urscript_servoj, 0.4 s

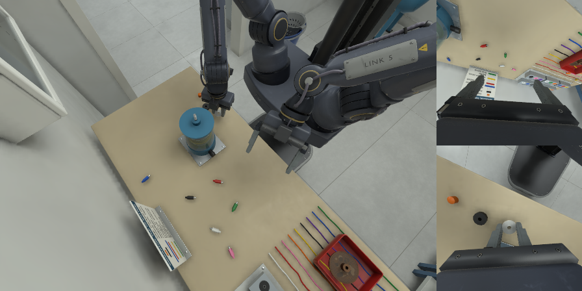R joints -2 32 16 124 -45 41 26, 355 -128 39, 0 0 -100, -48 88 0, 30. L joints -38 5 -5 131 -69 50 98, 402 165 206, 60 23 -77, -36 93 -1, 110. Torso joints 516. Base. Camera 619 238 746, -22 -33 -92, -79 62 -3
servoj([-0.0311, 0.5511, 0.2823, 2.1672, -0.7874, 0.7114, 0.4560]) # right
rq_move(186) # right
servoj([-0.6560, 0.0884, -0.0856, 2.2874, -1.2124, 0.8790, 1.7044]) # left
rq_move(1) # left
set_torso([0.516])
set_base([0.000, 0.000, 0.0000])

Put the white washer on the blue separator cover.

servoj([-0.0272, 0.3777, 0.4057, 2.0172, -0.5569, 1.0060, 0.2754]) # right
rq_move(255) # right
set_base([0.000, 0.000, 0.0001])
